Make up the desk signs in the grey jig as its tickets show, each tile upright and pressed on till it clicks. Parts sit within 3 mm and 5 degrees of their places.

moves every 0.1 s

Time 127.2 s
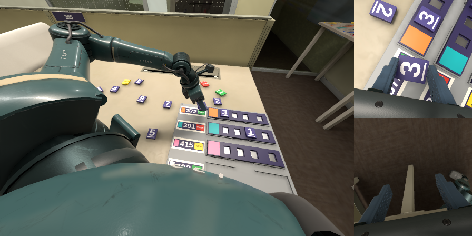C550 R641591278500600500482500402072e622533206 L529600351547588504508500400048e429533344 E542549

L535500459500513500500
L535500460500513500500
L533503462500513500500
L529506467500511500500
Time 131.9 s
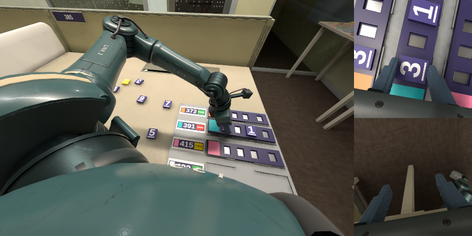C550 R641591278500600500482500402072e622534206 L551607329544590497483506402048e459532350 E542549

L501502499
L502502499500500498500
L500504499499500497500
L499505498498500497500
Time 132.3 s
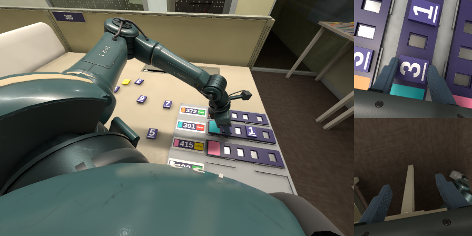C550 R641591278500600500482500402072e622534206 L552609328546589497483506402048e459533350 E542549

L498504499496500499500
L499503501494500501500
L500502501
hold
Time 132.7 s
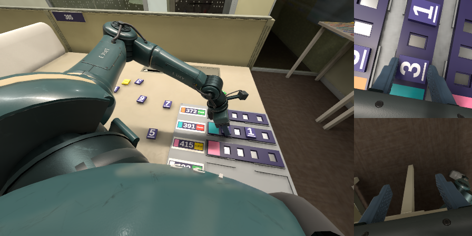C550 R641591278500600500482500402072e622534206 L551610328546588491483500402048e457535351 E542549

hold
hold
L500500500500500501510
hold
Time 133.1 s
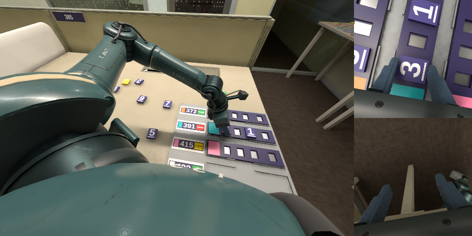C550 R641591278500600500482500402072e622534206 L551610328546588491483499402052e458535351 E542549

hold
hold
L499499500
L499492500
L497484501
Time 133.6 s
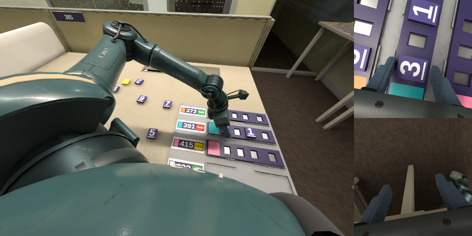C550 R641591278500600500482500402072e622534206 L551609328546589491483499401058e457534350 E542549

L484480502500500502500e484487498
L469480504500499504524
L456486505500499506500
L449493505500499508500
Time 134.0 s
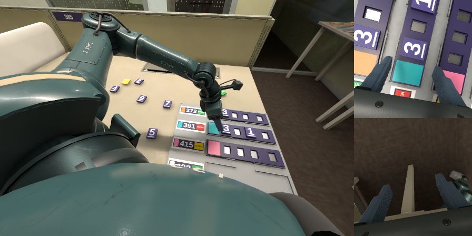C550 R641591278500600500482500402072e622533206 L542601330543590492484499401067e445529349 E542549

L446497505500498508500
L445500505500498508500
L445501504500498508500
L445501503500498508500
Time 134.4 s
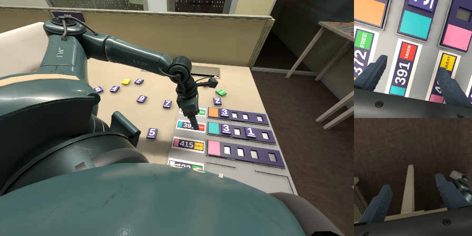C550 R641591278500600500482500402072e622533206 L516600332531595493487497401082e425532342 E542549

L445501501500498509500
L445501500500498509500
L445501500500498508500
L444501499501498508500
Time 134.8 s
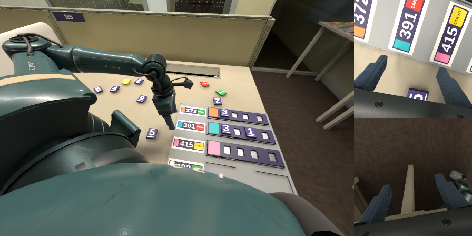C550 R641591278500600500482500402072e622533206 L492600332520598494491496401082e406538329 E542549

L444501498501498509500e465520459
L445501497500498509500e468522456
L445502496500498508500e473523452
L444502495501498508500
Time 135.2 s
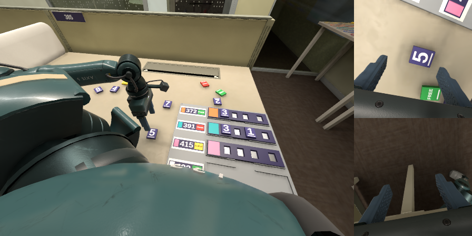C550 R641591278500600500482500402072e622534206 L468600331509600495494496400082e392548309 E542549

L444501494501498509500
L445501494501498509500
L445501493501498509500
L445501491501498509500e488484448
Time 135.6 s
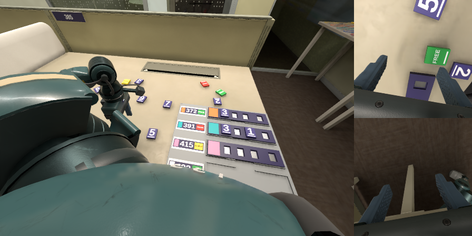C550 R641591278500600500482500402072e622534206 L447600328499600497497497400082e384551286 E542549

L445501490501498509500e491475449
L445501489501498508500e496470450
L446502488501498508500e500471452
L449503488501498508500e504475459
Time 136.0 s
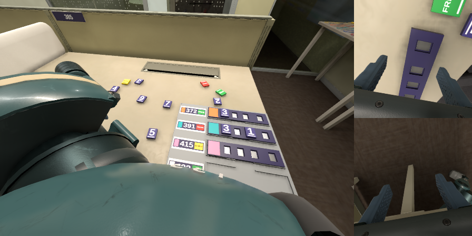C550 R641591278500600500482500402072e622534206 L420601323485599498501498400082e382540264 E542549

L461505490501498506500e506458477
L473507493501499504500e509434498
L479507495501499504500e513426514
L481508495501499503500e515442518
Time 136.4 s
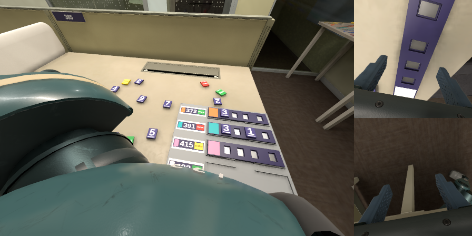C550 R641591278500600500482500402072e622533206 L406603319478598499503499400082e386515261 E542549

L486512496500499502500e508471514
L491514497
L496510498
hold
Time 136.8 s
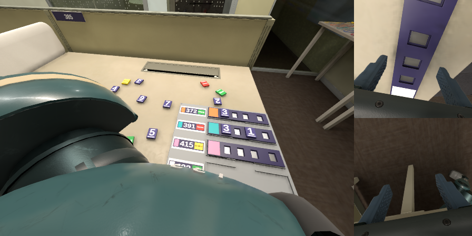C550 R641591278500600500482500402072e622533206 L402608318476597499503499400082e388508265 E542549

L500500500
hold
L500501500
L498506501e500496507
L497512501e501493516
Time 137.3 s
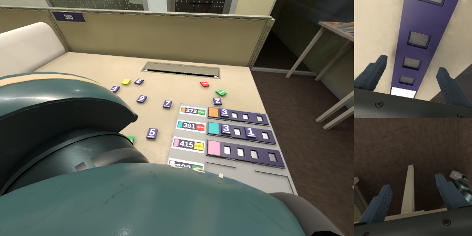C550 R641591278500600500482500402072e622533206 L402608318476597499503500400082e388508266 E542549

L497514500500501501500e500497515
L499512500
L499508500
L500504501
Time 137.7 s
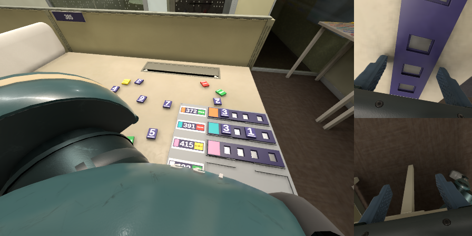C550 R641591278500600500482500402072e622534206 L401614318476597499502500400082e388508271 E542549

L500502500
hold
hold
L500500500500500500460
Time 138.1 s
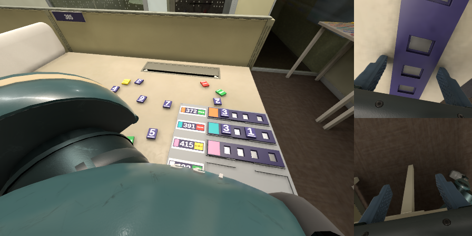C550 R641591278500600500482500402072e622533206 L401615318476597499502500400082e388509272 E542549

L500500500500500500460
L500500500500500500460
L500500500500500500460
L500500500500500500490
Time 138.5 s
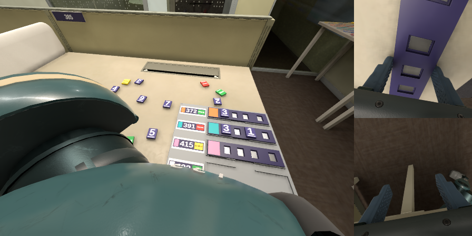C550 R641591278500600500482500402072e622533206 L401615318476597499502500400063e388509272 E542549

L500500500500500500490
L500498500500500500490
L500491500
L502482501
L510473506
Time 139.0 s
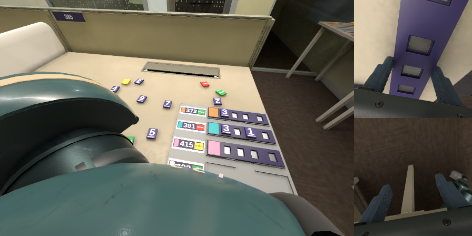C550 R641591278500600500482500402072e622533206 L402610318476597499503500400063e389506270 E542549

L520468511
L532474517500501500500e500500513
L541484522500502500500e496510531
L547492523500502500500e496516545
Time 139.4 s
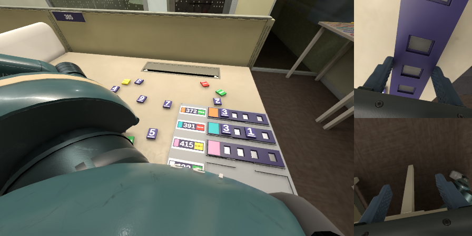C550 R641591278500600500482500402072e622534206 L417600327476597499501500400063e389506276 E542549

L548496522500502500500e499520551
L549498520e503524554
L550499519500502500500e507528555
L551500516e512532555
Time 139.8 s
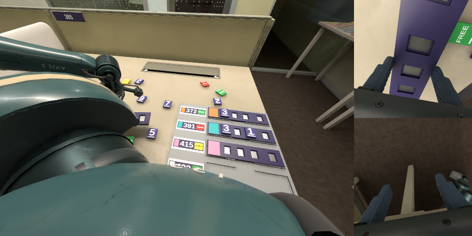C550 R641591278500600500482500402072e622533206 L439600335475597500499499400063e390516299 E542549

L551499514501502500500
L552499512501502500500
L553499509500502500500
L553499505500503499500
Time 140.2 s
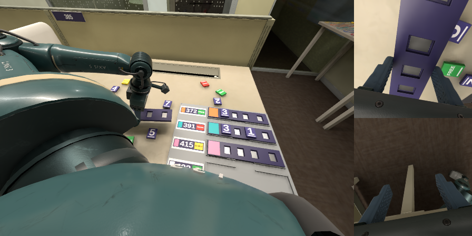C550 R641591278500600500482500402072e622533206 L462600340475597500496500400063e400533323 E542549

L554499502
L554499499500502500500
L554499496500503500500e551534532
L553499491e554522527
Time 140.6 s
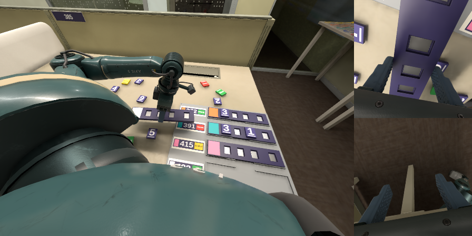C550 R641591278500600500482500402072e622533206 L485600339476597501493500400063e420550339 E542549

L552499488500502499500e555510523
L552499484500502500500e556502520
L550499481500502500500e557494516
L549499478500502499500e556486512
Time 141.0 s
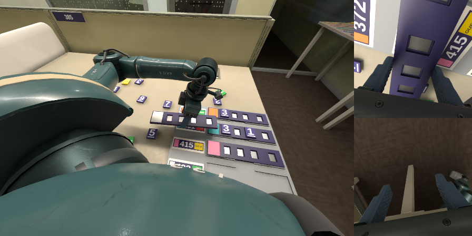C550 R641591278500600500482500402072e622534206 L507600331475597502491500400063e445552348 E542549

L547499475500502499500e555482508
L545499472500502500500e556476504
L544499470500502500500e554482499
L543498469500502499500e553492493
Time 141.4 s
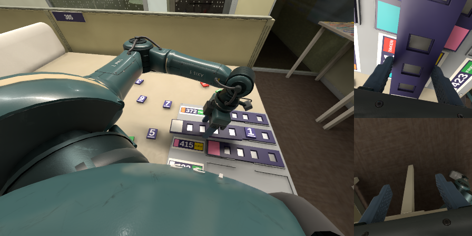C550 R641591278500600500482500402072e622534206 L527600319475597503488500401063e469544350 E542549

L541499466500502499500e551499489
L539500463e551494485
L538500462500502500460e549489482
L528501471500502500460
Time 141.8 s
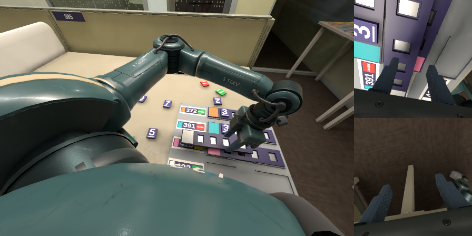C550 R641591278500600500482500402072e622533206 L542600305476597504485500401047e492540343 E542549

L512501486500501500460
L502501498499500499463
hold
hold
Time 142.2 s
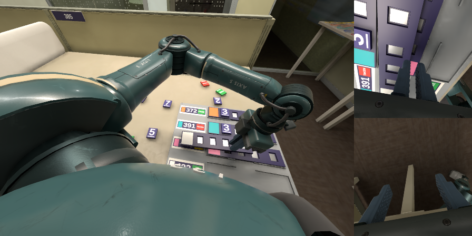C550 R641590278500600500482500402072e622533206 L546600302476597504484500401006e496540341 E542549

hold
L500500500
L499500501500500499540
L496500504500500497540
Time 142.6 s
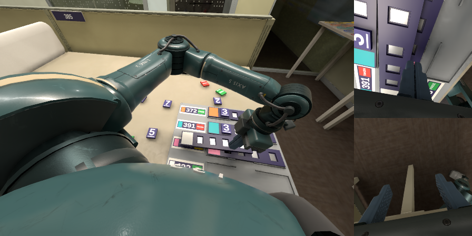C550 R641590278500600500482500402072e622533206 L545600302478597504484500401005e496540342 E542549

L492501508499499495540
L488502514499499492540
L485503517499499489540
L483504518498499488540
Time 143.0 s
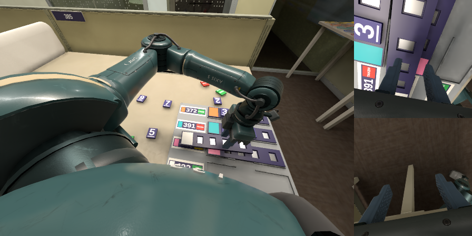C550 R641590278500600500482500402072e622533206 L540601308491600502486500401041e484541347 E542549

L485506516498499490540
L490509510499499493536
L494509505
L497505502500500499500
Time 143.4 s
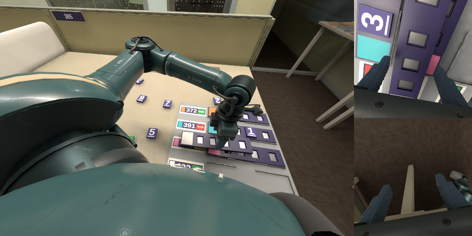C550 R641590278500600500482500402072e622533206 L536604312499600500487500401073e471543350 E542549

hold
hold
L501507501
L501513501
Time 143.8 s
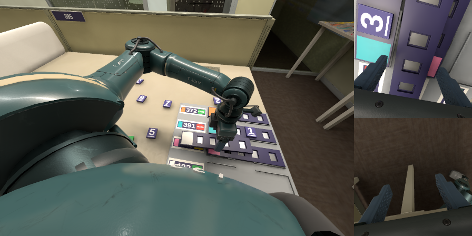C550 R641590278500600500482500402072e622533206 L536606313500600500487500401082e471544350 E542549

L501514501
L501512501
L500509500
L500505500
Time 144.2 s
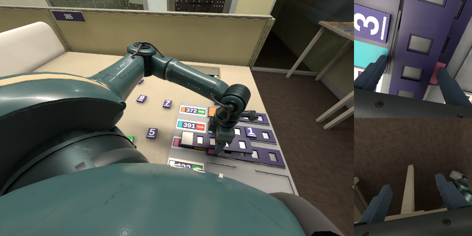C550 R641590278500600500482500402072e622533206 L536611313500600500487500401082e471546349 E542549

L500502500
hold
hold
L500500500500500500460
L500500500500500500460
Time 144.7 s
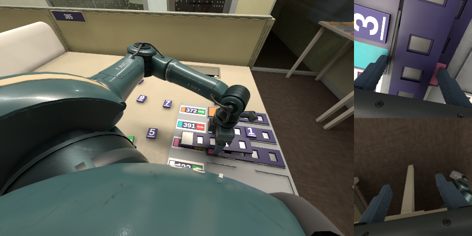C550 R641590278500600500482500402072e622533206 L536611313500600500487500401078e471547349 E542549

L500500500500500500460
L500500500500500500460
L500500500500500500490
L500500500500500500490
L500498500500500500490
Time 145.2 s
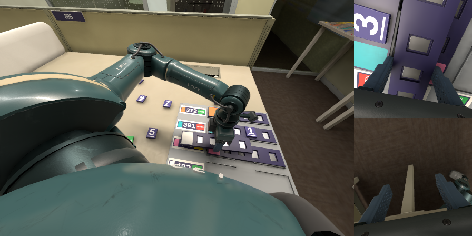C550 R641590278500600500482500402072e622533206 L536611313500600500487500401063e471547349 E542549

L500493500
L501485499
L506477493500501500500
L513473484
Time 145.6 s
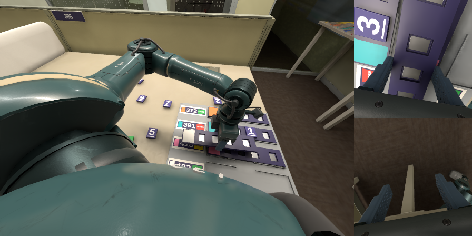C550 R641590278500600500482500402072e622533206 L538604311500600500486500401063e472544349 E542549

L521478474500501500500
L527487467
L530495463500502500500e545495485
L530500463
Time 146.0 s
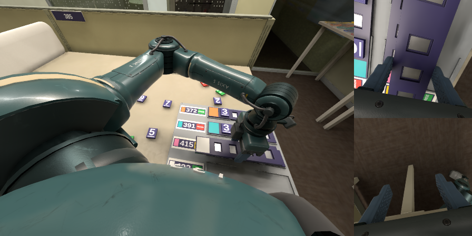C550 R641590278500600500482500402072e622533206 L550599296499600500484500401063e489542345 E542549

L527507467
L522512473500501499500
L514514483
L507513491500501500500
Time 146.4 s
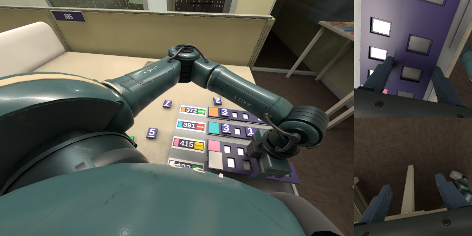C550 R641590278500600500482500402072e622533206 L557604287500600500483500401063e502544338 E542549

L503508497
hold
hold
hold
L497501491498500502500
